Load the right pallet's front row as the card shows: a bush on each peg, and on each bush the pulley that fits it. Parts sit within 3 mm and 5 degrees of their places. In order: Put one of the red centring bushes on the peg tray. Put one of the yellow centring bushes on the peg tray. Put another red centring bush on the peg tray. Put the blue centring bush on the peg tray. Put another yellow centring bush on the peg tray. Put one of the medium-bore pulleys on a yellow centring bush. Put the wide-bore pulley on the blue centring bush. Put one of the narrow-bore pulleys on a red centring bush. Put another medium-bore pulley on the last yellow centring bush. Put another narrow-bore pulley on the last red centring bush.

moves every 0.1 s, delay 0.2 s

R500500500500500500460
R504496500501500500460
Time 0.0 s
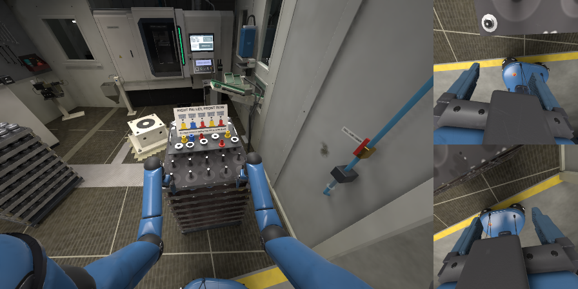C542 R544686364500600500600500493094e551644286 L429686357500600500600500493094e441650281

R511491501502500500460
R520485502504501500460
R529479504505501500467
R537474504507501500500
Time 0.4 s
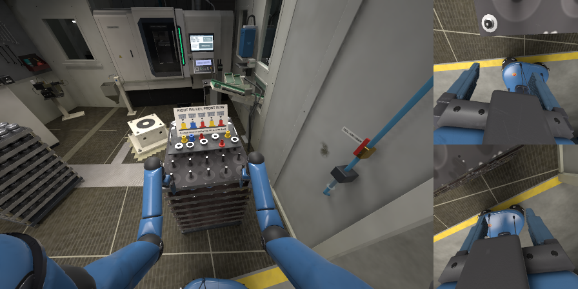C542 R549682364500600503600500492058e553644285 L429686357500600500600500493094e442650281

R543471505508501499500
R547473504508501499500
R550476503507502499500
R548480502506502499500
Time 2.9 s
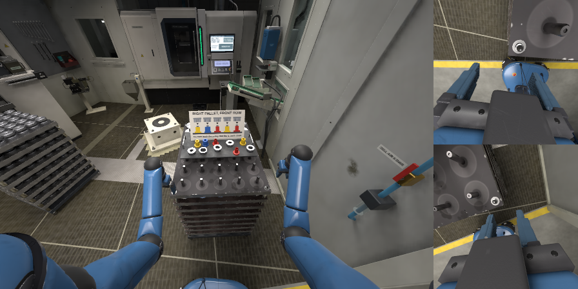C542 R589663367503597523599500488040e568643286 L428686357500600500600500493094e441650282

B535505530
B534505531
R500499499501500500500 B533505530
B532505529
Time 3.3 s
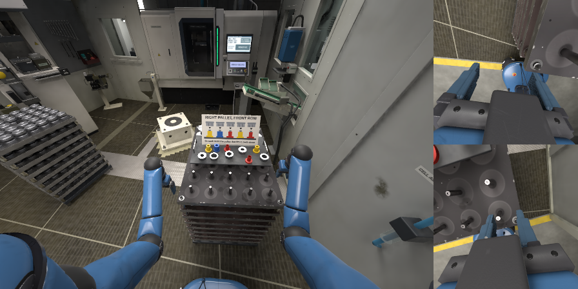C542 R589663367503597523599500488040e567643288 L428686357500600500600500493094e440650282

B531505527
L500499499 B529504525
B526503523
B523503521
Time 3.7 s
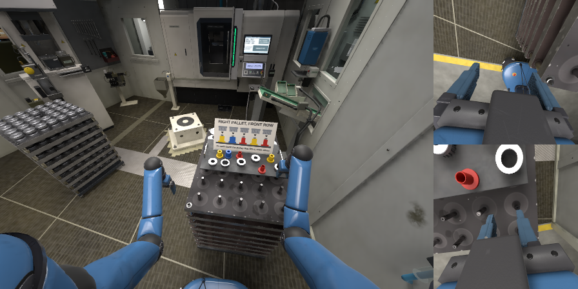C542 R589663367503597523599500488040e568644287 L429686357500600500600500493094e441650282

B520503518
B517502515
B513502511
B509501508
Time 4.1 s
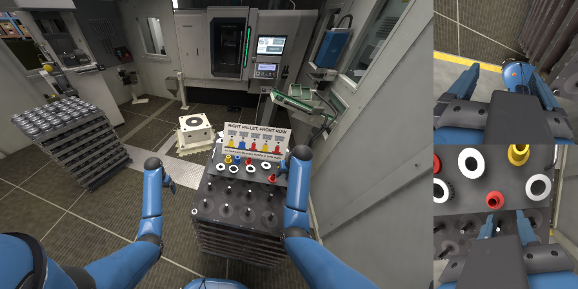C542 R589663366503597523599500488040e568644284 L428686357500600500600500493094e441650281

B505501505
hold
hold
hold
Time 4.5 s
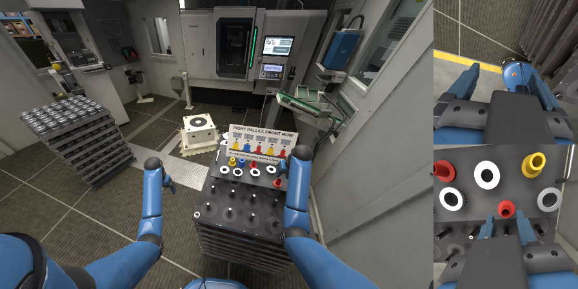C542 R589663366503597523599500488040e569644284 L429686357500600500600500493094e442650281

hold
hold
hold
R500507501
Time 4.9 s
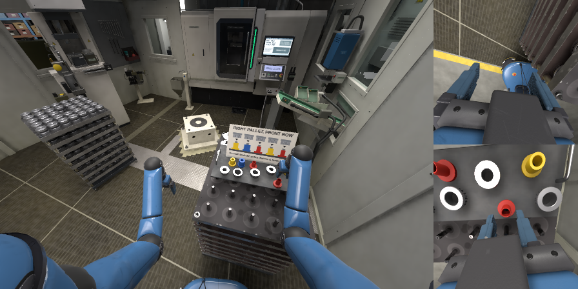C542 R589663367503597524599500488040e568644285 L429686357500600500600500493094e441650282

R499515501
R499522501
R499525501
R499523501501499500500
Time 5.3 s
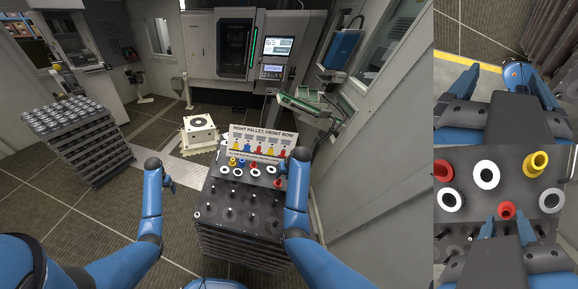C542 R589667367503597523599500488040e568645283 L429686357500600500600500493094e441650281

R500519501500499500473
R500512500
R500505500
R500501500
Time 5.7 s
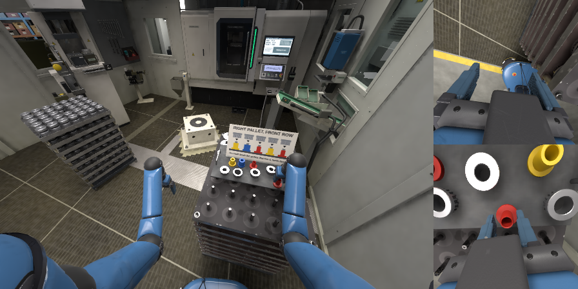C542 R589676367502597523599500489040e567646281 L429686357500600500600500493094e441650281

hold
R500500499
hold
hold
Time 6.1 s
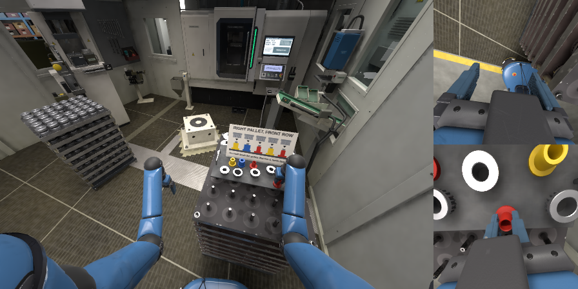C542 R589678367502597523599500489023e567646281 L429686357500600500600500493094e441650281

hold
R501496495500502500500
R503492489500503500500
R505492479501506500500
R508493468501509500500
R511494457500511500500
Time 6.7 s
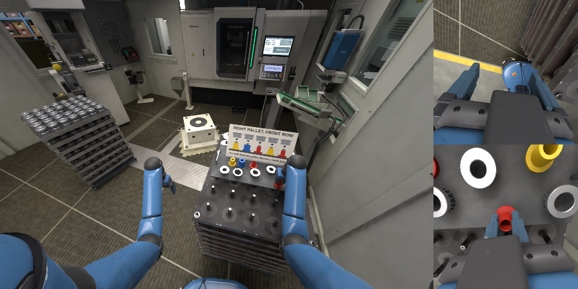C542 R590676364503597524599500486023e567648277 L429686357500600500600500493094e441650281

R513495451500512501500
R514498449500512501500
R515501449499512500500
R516504449499513500500
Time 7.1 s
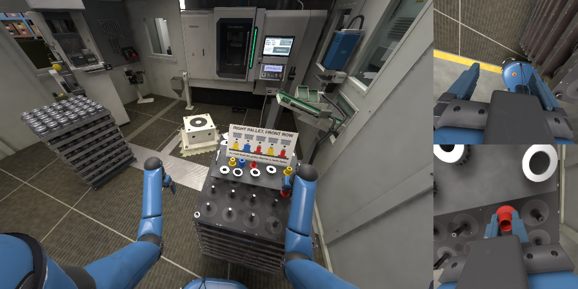C542 R594673345507597524595501469023e565654263 L429686357500600500600500493094e441650281

R516506450499513500500
R514507455499511499500
R512507462499509499500
R509506472499507500500
